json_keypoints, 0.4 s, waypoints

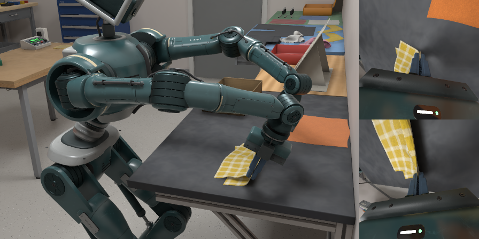R 508 -130 814, -39 -1 -92, 92 4 -39, 3. L 510 96 815, -39 4 -92, 92 -7 -39, 3. Base. Camera 683 -1078 1358, -35 86 -37, 93 36 -4
{"right": {"points": [554.3, -128.1, 924.4, 497.2, -130.0, 818.2, 518.0, -129.2, 809.4]}, "left": {"points": [556.6, 90.5, 925.7, 520.0, 95.1, 810.9, 499.1, 96.6, 819.9]}, "base": [0.0, 0.0, 0.000]}

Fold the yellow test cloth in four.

{"right": {"points": [584.6, -128.6, 909.6, 526.1, -129.5, 804.4, 544.3, -128.8, 796.2]}, "left": {"points": [585.6, 95.7, 910.3, 547.7, 95.7, 795.8, 525.4, 97.3, 805.8]}}
